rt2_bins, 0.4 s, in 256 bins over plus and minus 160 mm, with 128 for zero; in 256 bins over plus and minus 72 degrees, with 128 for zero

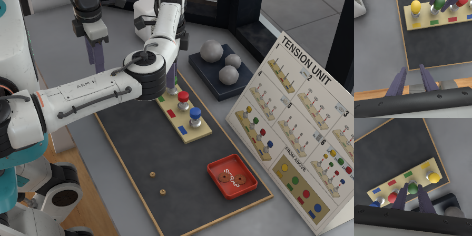R 499 83 82, -1 1 -100, 46 89 1, 29. L 305 161 124, 0 0 -100, 14 -99 0, 42. Base. Camera 164 -927 1066, 22 64 -73, 95 -32 1

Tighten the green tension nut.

0 128 128 128 128 128 38 205 128 128 128 128 128 128 171 128 128 128
